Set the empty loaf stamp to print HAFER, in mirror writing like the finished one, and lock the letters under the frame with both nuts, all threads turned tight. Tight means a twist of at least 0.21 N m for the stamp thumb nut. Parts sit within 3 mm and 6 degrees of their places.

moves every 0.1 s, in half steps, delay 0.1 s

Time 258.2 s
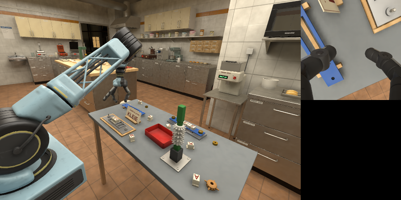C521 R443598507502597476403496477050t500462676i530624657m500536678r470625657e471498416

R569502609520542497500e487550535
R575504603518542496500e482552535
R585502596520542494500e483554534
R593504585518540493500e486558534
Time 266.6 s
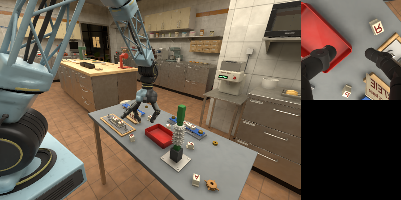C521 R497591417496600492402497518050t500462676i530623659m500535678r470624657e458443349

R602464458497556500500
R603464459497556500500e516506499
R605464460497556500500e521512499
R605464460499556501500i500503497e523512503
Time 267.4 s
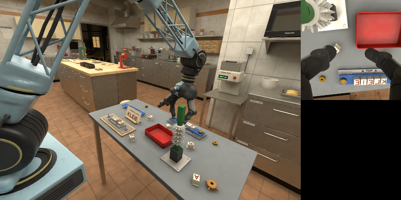C521 R539576398488599497447496585050t500462676i530622659m500535678r470624657e465446347

R558480405501564496500e489492492
R534490393501562493500e476484484
R510500383501558490500e465478473
R491516381500552489500e462478473
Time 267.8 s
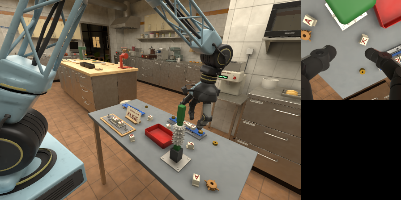C521 R552572380490599503491496599050t500462676i530622659m500535678r470625657e463445346

R483534387499548490500e472484477
R483562404499540493500e493494490
R486588421497532494500e517508503
R490602442497522494500e538520513
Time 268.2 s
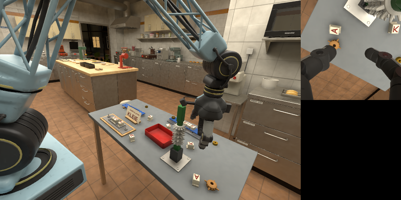C521 R549581354499600506528495596050t500462676i530622659m500535678r470625657e460442341

R493606465497514497500e551528520
R496590482499506499500e550528518
R499568493499502499500
R499538499
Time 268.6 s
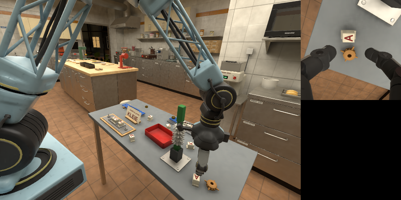C521 R548600348501600505537495593050t500462676i530622659m500535678r470625657e468447344

hold
R499502501
hold
R500500500
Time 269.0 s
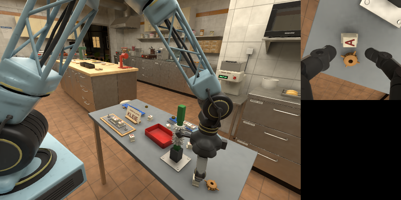C521 R548605348502600505537495593050t500462676i530622659m500535678r470625657e471449345

R500512500t500503500i500502498m500496500
R499534501500498500500t500505500m500495500e521516513
R499548501m500495500e531522514
R499550501500498500500t500505500i500503497m500495500e533524516
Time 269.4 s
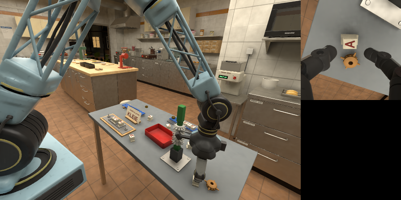C521 R548608348502600505537495593045t500464676i530622660m500533678r470625657e473450345

R500540500t500505500m500495500e525520514
R499530501m500495500e518516510
R500516500t500504500m500495500e511508503
R499506499t500504500m500495500e504502499
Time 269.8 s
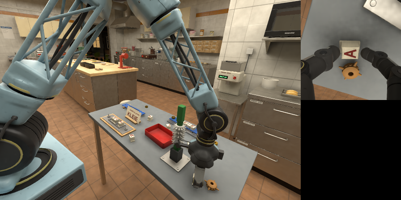C521 R548616348501600505536495593034t500469676i530621660m500527678r470625657e478454348

R500502500t500504500m500495500e501500499
Rt500504500m500495500
Rt500501500m500497499
Rt500504499i500501499m500492497r500496504
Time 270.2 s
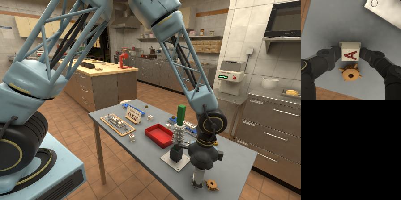C521 R548617348502600505536495593027t500473676i530621660m500523679r470625657e479455348

Rt500508497i500497502m500487495r500493506
R500486500t500509497i500493505m500486495r500493506
R500462500t500510497i500493505m500486495r500492506
R501426504i500496503r500492506
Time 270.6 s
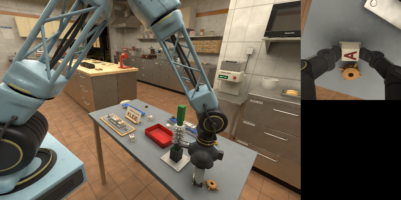C521 R548616348502600505536495593025t500473675i530612667m500522678r470618662e478454348

R504394507i500499501r500492506
R507374513r500492505
R511368523501500501500i500501499r500492505
R523376540r500492505
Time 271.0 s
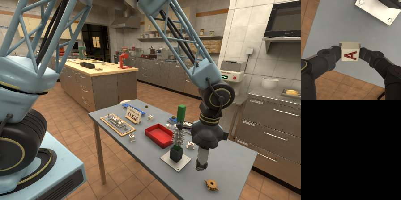C521 R549594350502600505536495593025t500474675i530608670m500522678r470608669e465446346

R534390562501498504500r500492505
R540418588500494506500i500497502r500493504
R542456610501488507500i500495503r500496502e524520544
R524488623501474507500
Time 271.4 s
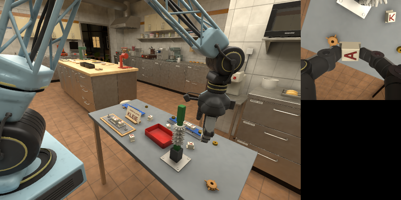C521 R555573364500600506533495594025t500474675i530607671m500522678r470600675e458442347

R492504624501458510500i500498501r500498500
R456510612501444510500i500498501
R434514598501434510500r500497501
R421516588501430510500
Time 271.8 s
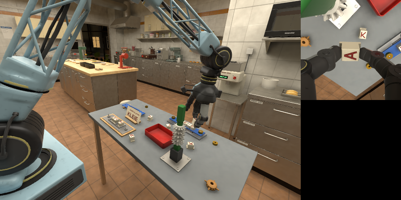C521 R552574388491600504502496600025t500474675i530603673m500522678r470597675e462447355

R411518578500430508500i500498501r500498501
R407520574500430506500
R404524571499432504500
R401528568500432503500
